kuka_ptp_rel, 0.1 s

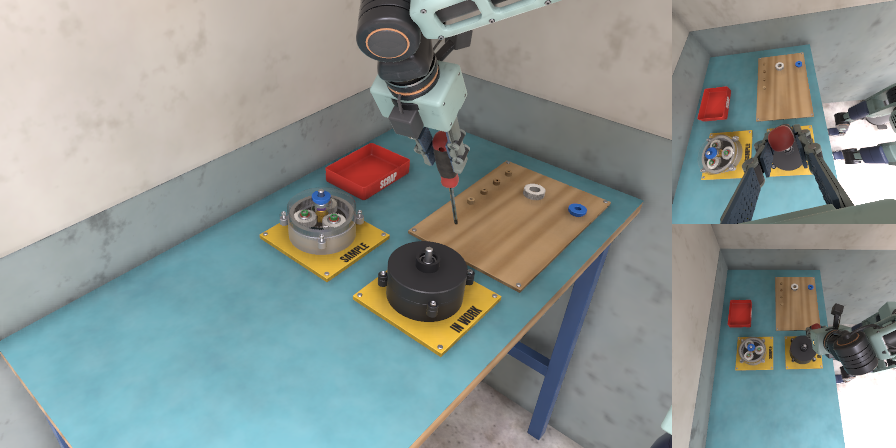R joints -47 25 -24 93 -22 77 111, 486 90 1153, 6 -55 -83, -98 -17 4, 32. Torso joints 417. Base. Camera 83 720 1583, 56 -57 -60, -72 -70 -1

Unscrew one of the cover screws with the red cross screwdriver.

PTP_REL {A1 0.41, A2 -0.69, A3 -0.50, A4 0.11, A5 4.73, A6 -0.12, A7 5.81}
GRIP(0.2)
